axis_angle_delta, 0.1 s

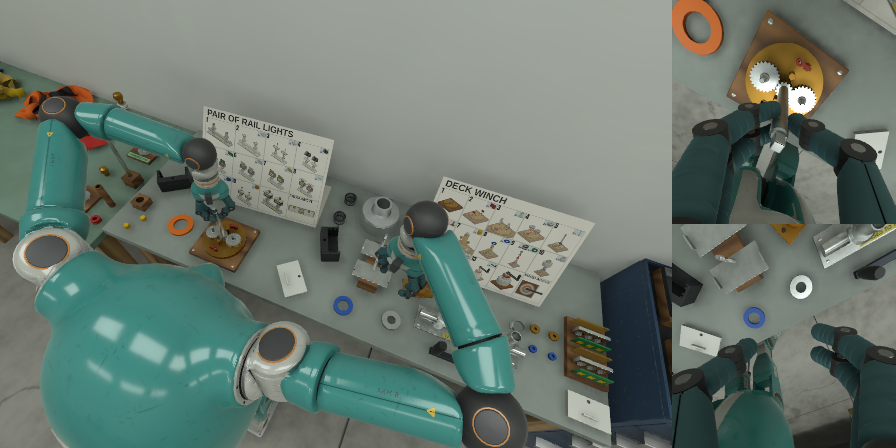R 312 -382 262, 1 -1 -100, -43 -90 0, 48, tips 0 -33 145, 12 32 147, -12 32 147. L 352 130 159, -2 3 -100, 49 -87 -3, 4, tips 0 11 145, 12 -10 146, -12 -10 146. Base. Camera -61 -318 954, 54 14 -83, 36 -93 9

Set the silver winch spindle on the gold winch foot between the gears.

right position: 0.0 0.0 0.0; gripper: 4.9; thumb: 0.0 0.0 0.0; index: 0.0 0.0 0.0; middle: 0.0 0.0 0.0
left position: -0.1 -0.1 0.0; gripper: 0.0; thumb: 0.0 -0.8 -0.3; index: 0.0 0.5 -0.2; middle: 0.0 0.6 -0.2
base: 0.0 0.0 0.0
